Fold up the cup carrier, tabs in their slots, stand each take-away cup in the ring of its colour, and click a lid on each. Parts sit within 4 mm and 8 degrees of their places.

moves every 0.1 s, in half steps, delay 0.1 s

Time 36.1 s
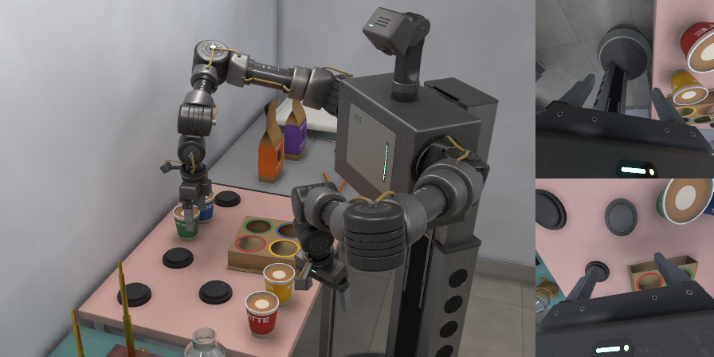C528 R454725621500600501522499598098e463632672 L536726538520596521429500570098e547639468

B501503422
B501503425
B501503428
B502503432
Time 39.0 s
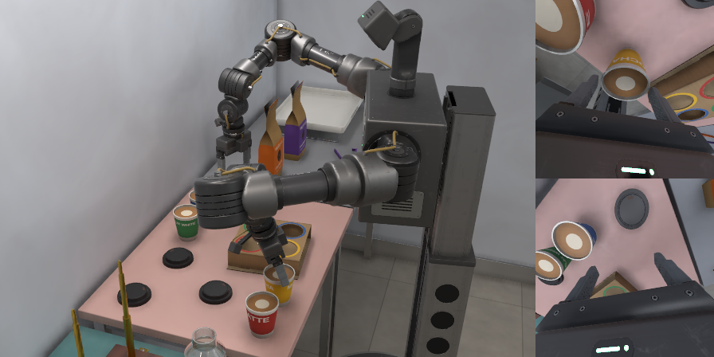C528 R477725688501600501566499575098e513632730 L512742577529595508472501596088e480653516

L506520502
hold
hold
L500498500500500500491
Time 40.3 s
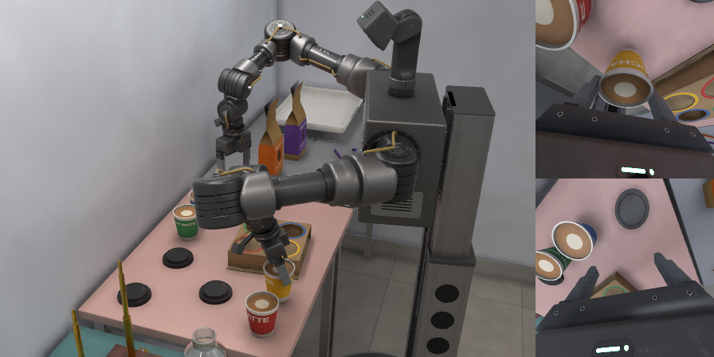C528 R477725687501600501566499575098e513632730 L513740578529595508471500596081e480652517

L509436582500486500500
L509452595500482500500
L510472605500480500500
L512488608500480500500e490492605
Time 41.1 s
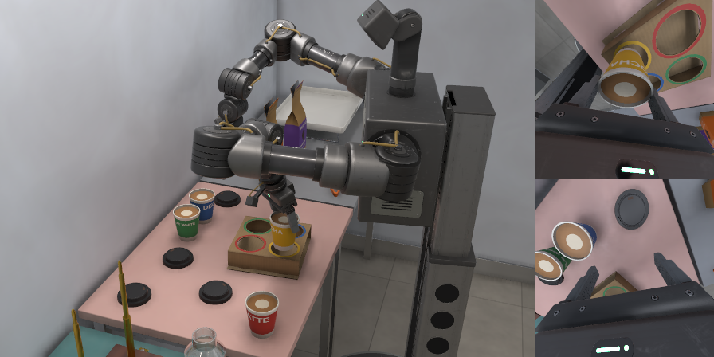C528 R477725688501600501566499575098e512631730 L517727617525596515449500586081e475642552

L499498504
hold
L500498500
hold
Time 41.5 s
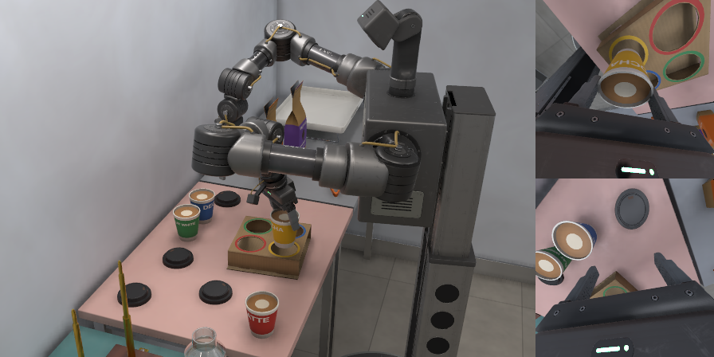C528 R477725687501600501566499575098e512632730 L517727619525596515448500585081e475642555

hold
hold
hold
L498526499
L498552499
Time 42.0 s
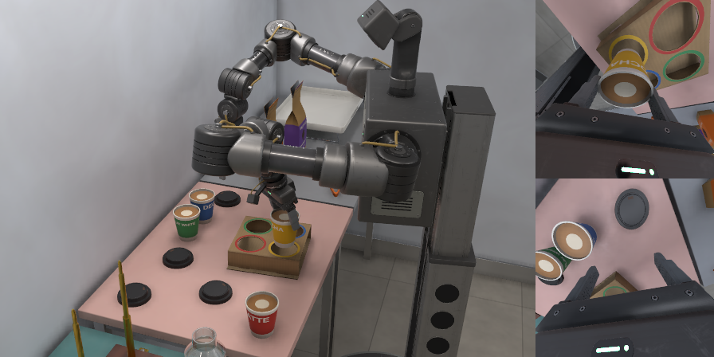C528 R477725687501600501566499575098e512632730 L517727619525596515448500585081e475642555

L501564498
L498560499500498500500
L498546499
L500528500
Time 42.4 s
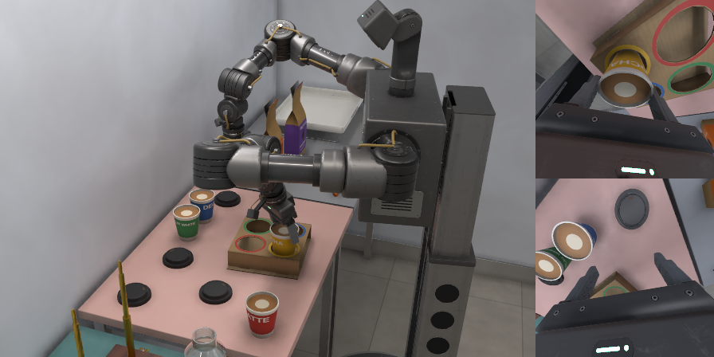C528 R477725688501600501566499575098e512632730 L516741619525596515447500585081e475655556

L503516500
L500510500500500500514
hold
hold
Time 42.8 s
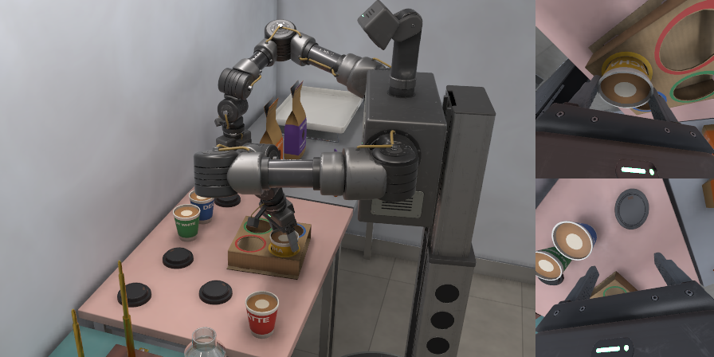C528 R477725688500600501566499575098e512632730 L517744619525596515447500585081e475657556

hold
hold
hold
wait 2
L500464500e497464500
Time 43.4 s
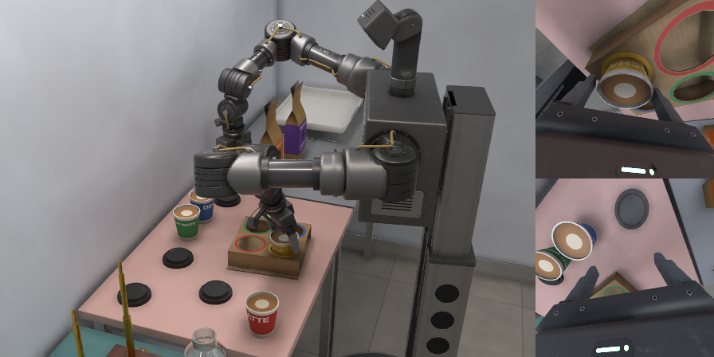C528 R477725687501600501566499575098e512632730 L517744619525596515447500585095e475657556

L500432497500502500504
L497424480500510500500
L493438461500522500500
L485466431500538500500
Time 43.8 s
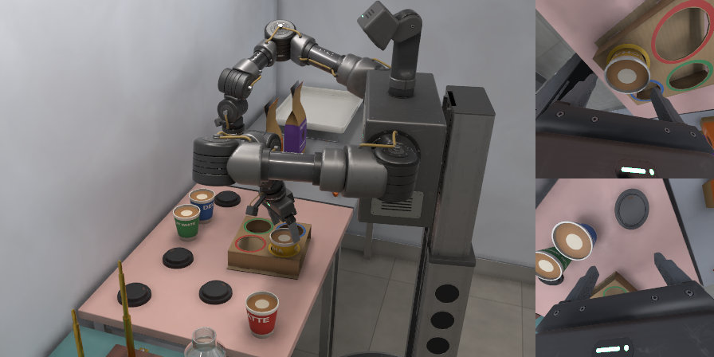C528 R477725688501600501566499575098e513632730 L516733617525596515450500587099e475647554

L477494403498550499500
L475508390498556499500
L476510388501558498500e510488426
L475510387500560500500e513484433
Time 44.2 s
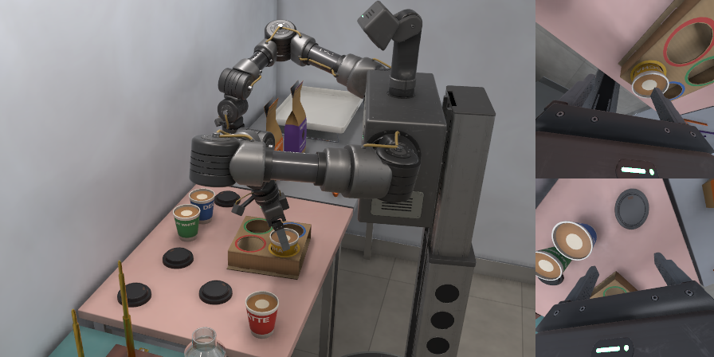C528 R477725687501600501566499575098e513632730 L511730595529596504487500599099e476641535

L473510388500560500500e513482436
L473510388498560499500
L472510390500560500500
L472510390499560502500
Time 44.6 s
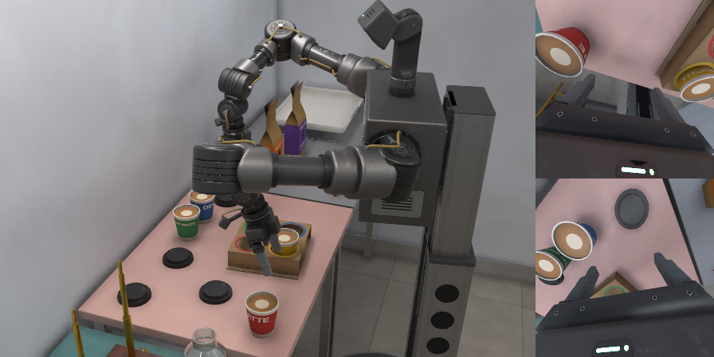C528 R477725687500600501566499575098e512631730 L506732574529595493526500597099e479639525

L473510393499558502500
L478508413499546502500e519482459
L485504438498534499500e514472480
L492500470498518499500e506480495
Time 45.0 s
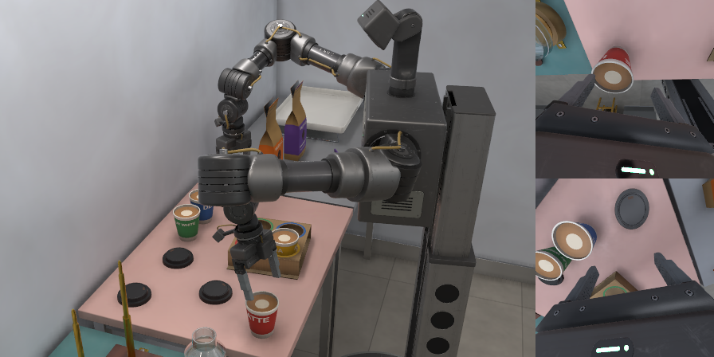C528 R477725687500600501566499575098e513632730 L500734550523596481564500577099e484635512

L496500492
hold
hold
hold
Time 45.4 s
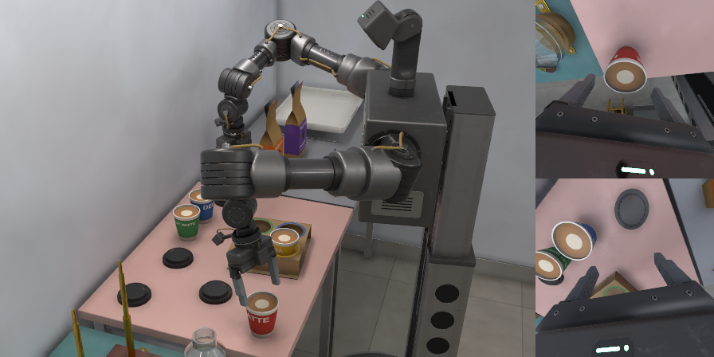C528 R477725688501600501566499575098e513632730 L500734548522595480568500573099e484634511

L505528496499502502490
L510554492
L511552491500500500500
L506536492
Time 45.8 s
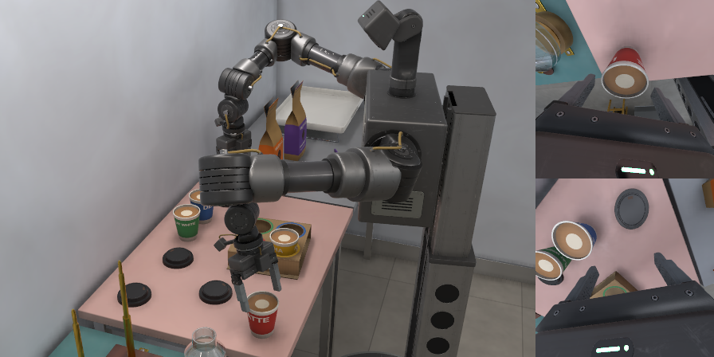C528 R477725688500600501566499575098e513632730 L501740547521595479569501573093e483639512

L503518495502500501500
hold
hold
L502500501500500500491
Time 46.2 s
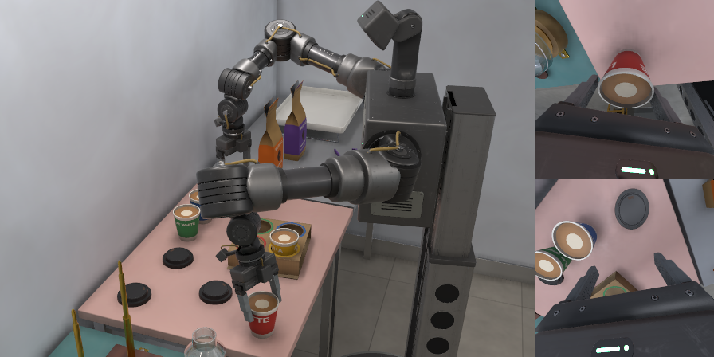C528 R477725687500600501566499575098e513632730 L502745546521596480569500573089e483643511

hold
hold
L500500500
hold
hold
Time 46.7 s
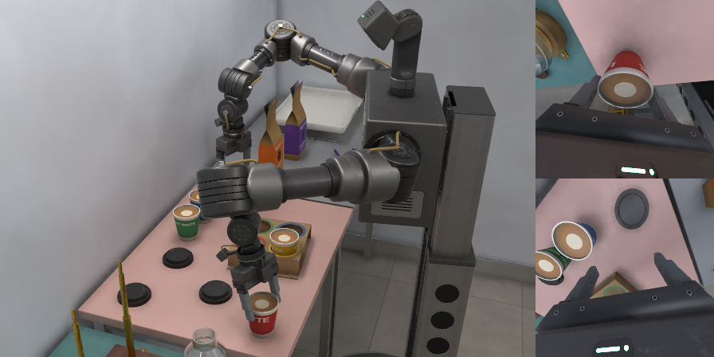C528 R477725687500600501566499575098e513632730 L502745546521596480569500573081e483643511

L500484503
L499468509
L496456534500502500500
L492452563500506500500e485460560
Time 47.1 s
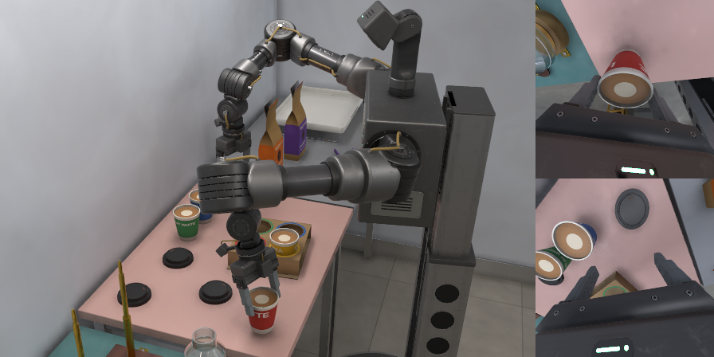C528 R477725687501600501566499575098e513632730 L501739549521596480569500572081e482639513

L489460585500510500500e479464585
L486472600500510500500e478476602
L486476607500510500500e482482609
L490478605500510500500e488484607
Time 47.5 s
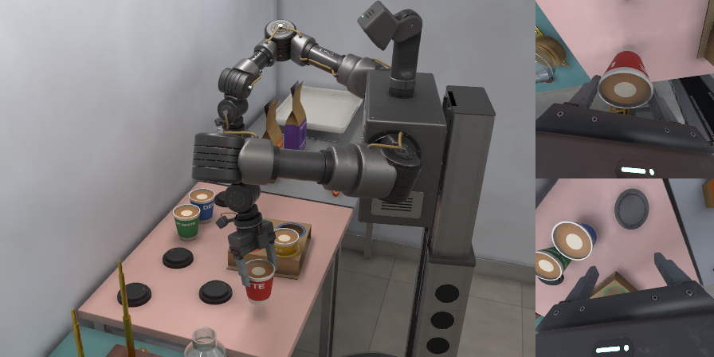C528 R477725688501600501566499575098e513632730 L498732570520596478574500567081e478633534

L488478604500510500500e495486601
L487478606500510500500e500486600
L487480606500510500500e506488599
L488484604500510500500e517478608
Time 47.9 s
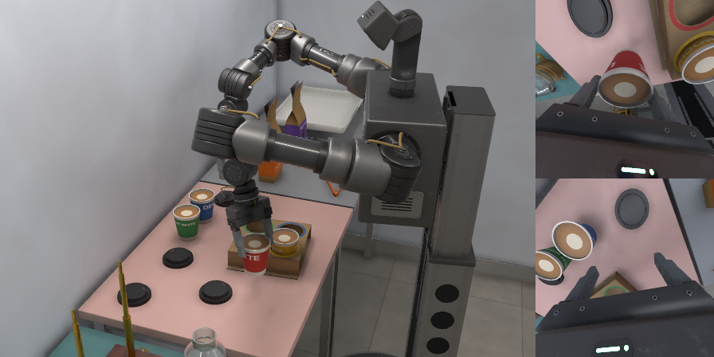C528 R477725687500600501566499575098e513632730 L496728592518595476579500561081e478630556

L488490604502510501500e526472609
L488494604502512501500
L488496597500510500500
L490496581500508500500
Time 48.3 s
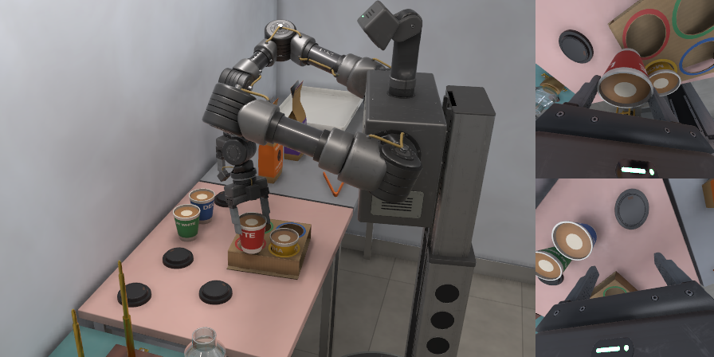C528 R477725688500600501566499575098e513632730 L493727615516595475584500555081e483627579

L493498551
L498498520502502501500
L498498503
hold
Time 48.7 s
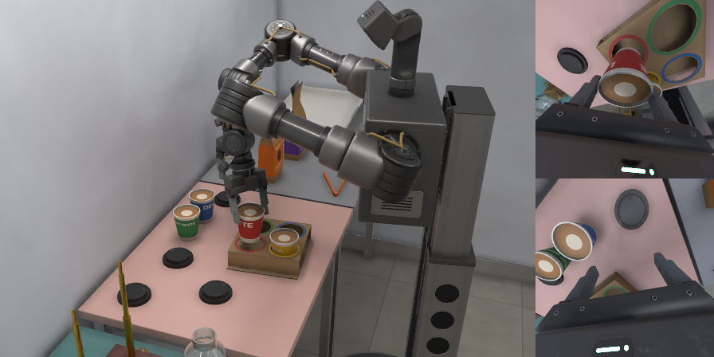C528 R477725688501600501566499575098e513632730 L492727622516595475585500553081e486628586

hold
hold
hold
hold
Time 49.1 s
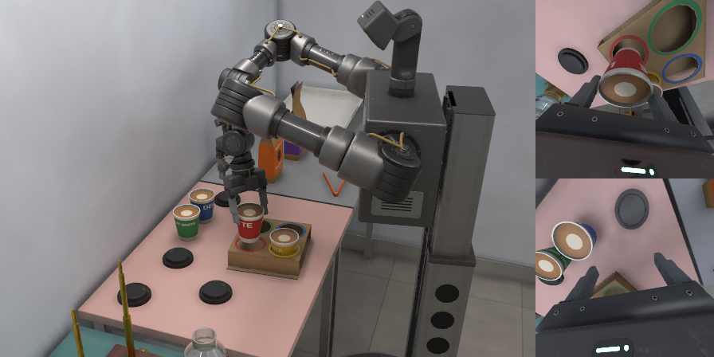C528 R477725688501600501566499575098e513632730 L492727622516596475585500553081e486628585

hold
hold
L503514500497500498500
L503530500495500497500
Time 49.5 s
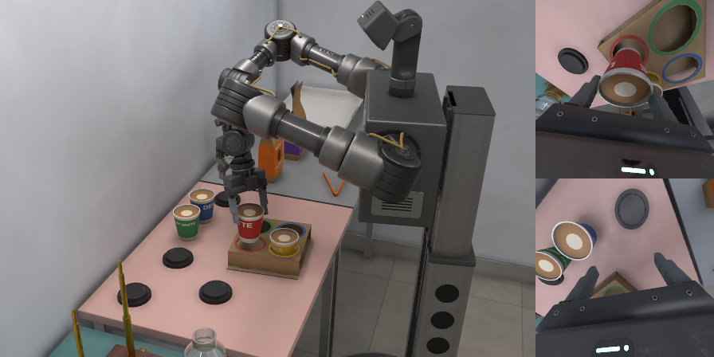C528 R477725687501600501566499575098e513632730 L492727622516596475585500553081e486628585

L500540500
L500542500
L501544498
L501542498
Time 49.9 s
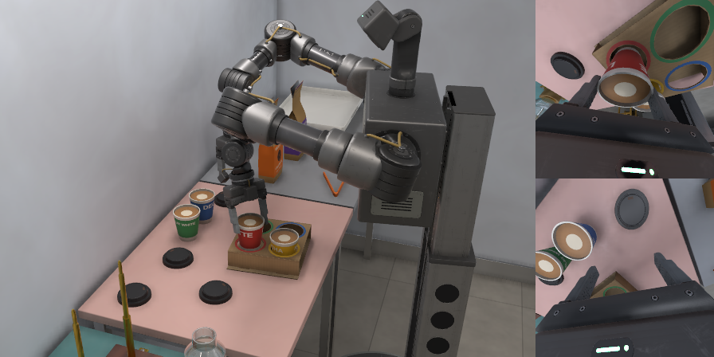C528 R477725688501600501566499575098e513632730 L492736621517595473585500553081e486635588

L500534500
L500526500
L500516500
L500508500499500502513
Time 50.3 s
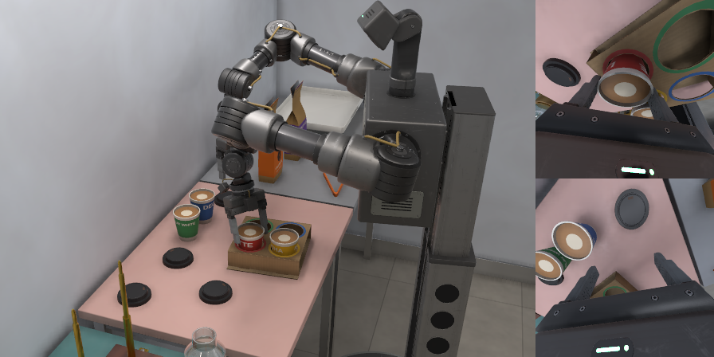C528 R477725688501600501566499575098e513632730 L492743621517595473585500553081e485641590

hold
L502500501500500500500
hold
hold
hold
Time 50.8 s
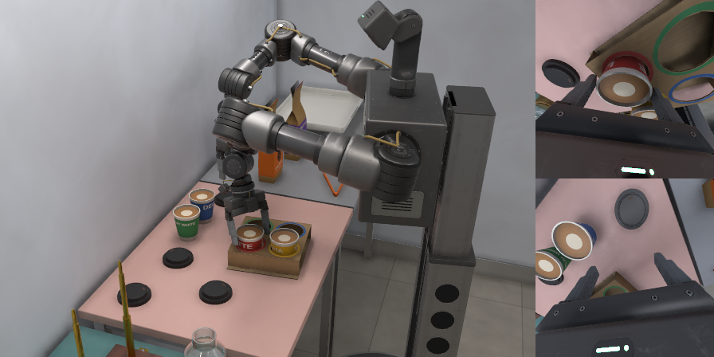C528 R477725688500600501566499575098e513632730 L492744622517595473585500553094e485642590

R480506491499506502500 L501468498
R456514479499514502500 L500436497
R437520471499522502500 L487424494502500501500
R427524465500524500500 L473432483504500501500
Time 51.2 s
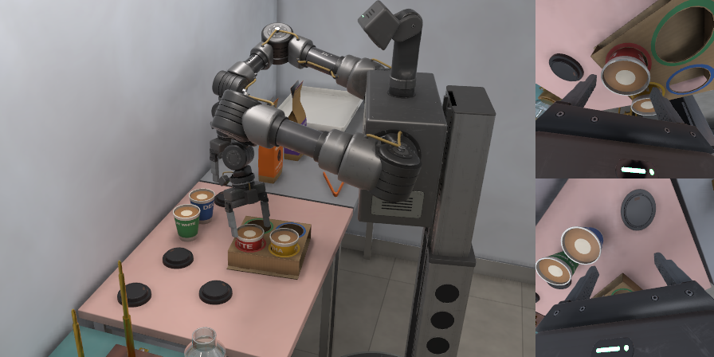C528 R471727685500600500571500570098e510633727 L492735621516595473585501553094e485637589

R423526463500526500500 L446456469506500502500e492456455
R427524465500524500500 L423480456509500504500
R442518474499520502500 L412494451510500507500
R463512484500514503500 L409498448510500507500
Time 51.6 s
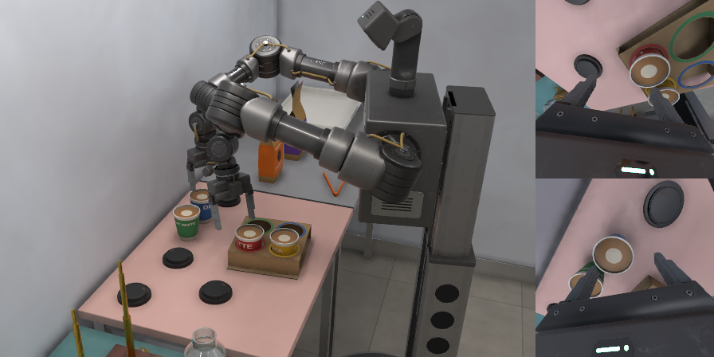C528 R454733677501600500584500555098e500641710 L476727613513597479585500553094e483627576

R483506493 L409498448510500507500
L411496450511500508500
L411496450511500508500
R500498500 L409498448511500508500e487514449
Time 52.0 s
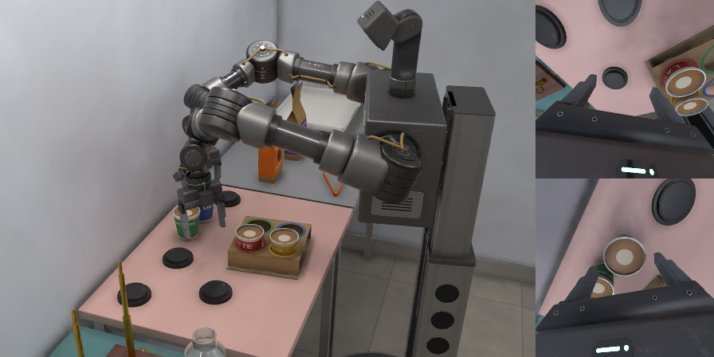C528 R452734676500600500585500553098e499642708 L457727602508599487585500553094e480627564

L409498448510500507500e487522452
L409498448510500507500e488528455
L411496450511500508500
L414498452511500508500
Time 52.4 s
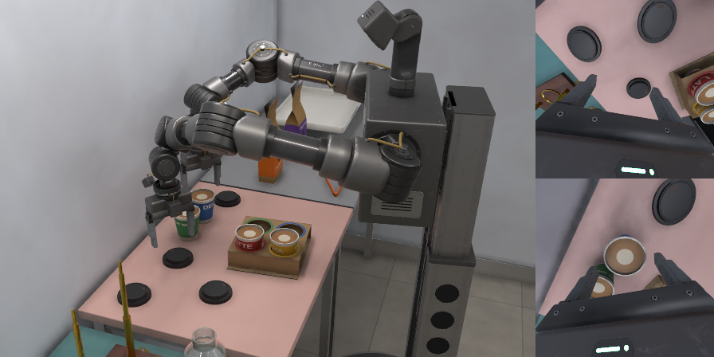C528 R452734676500600500585500553098e499642708 L439726592504600494585499553094e478631557

L430496463508500506500e494528484
L451498473505500503500e496524492
R500500500 L475500487502500504500
hold
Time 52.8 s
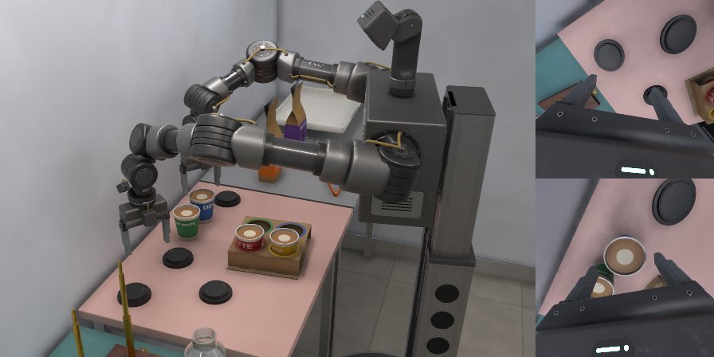C528 R452734676500600500585500553098e499642708 L426726584500600500585500553094e476636553

hold
L502498501500500500500
hold
hold
R500528500498500499490
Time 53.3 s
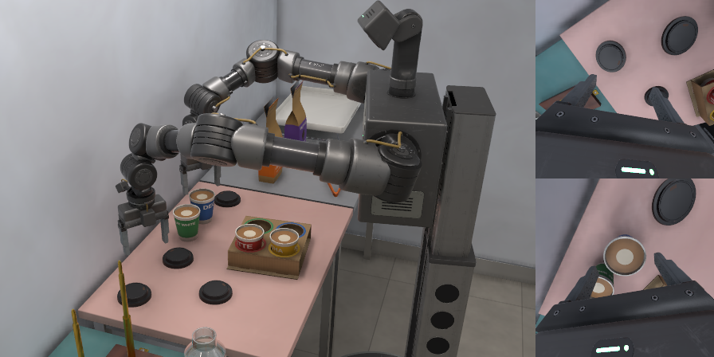C528 R452734676500600500585500553098e499642708 L426726584500600500585500553094e476636553

R502556501
R502556501
R499540502 L500500500
R500518500
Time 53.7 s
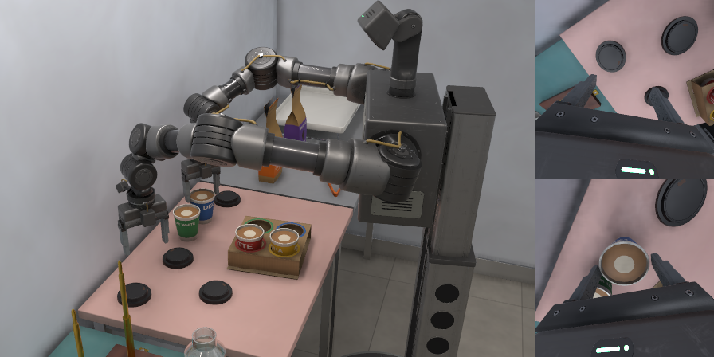C528 R452743676500600499585500553088e499648707 L426726584500600500585500553094e476636553

hold
hold
R500500500500500500491
R500502500
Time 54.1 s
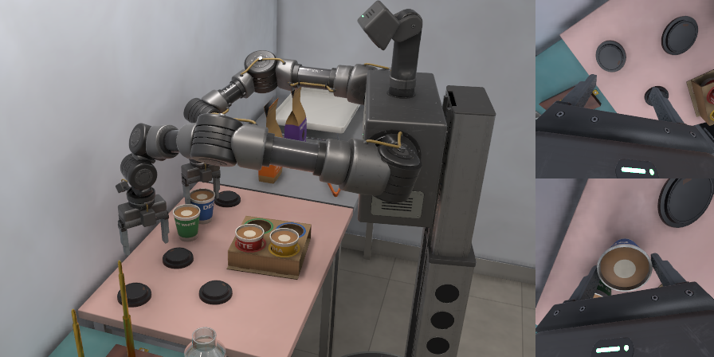C528 R452745676500600499585500553088e499649707 L426726584500600500585500553094e476636553

hold
hold
hold
hold
R500480500
